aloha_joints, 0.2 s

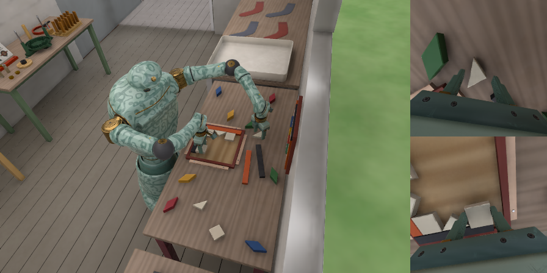R joints 111 0 -105 104 120 -89 109, 386 61 43, 0 -1 -100, 32 -95 0, 53. L joints 117 43 -124 78 129 -81 118, 598 330 28, 0 0 -100, 91 -41 0, 61. Torso joints 218. Base. Camera 1086 -679 1242, -45 50 -74, 80 59 -9
[2.039, 0.745, -2.161, 1.356, 2.246, -1.416, 2.060, 0.56, 1.938, 0.009, -1.827, 1.813, 2.095, -1.545, 1.904, 0.48, 0.218, 0.000, 0.000, 0.000]

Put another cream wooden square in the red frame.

[2.028, 0.746, -2.160, 1.355, 2.234, -1.404, 2.056, 0.56, 1.922, 0.006, -1.838, 1.809, 2.073, -1.535, 1.903, 0.43, 0.218, 0.000, 0.000, 0.000]
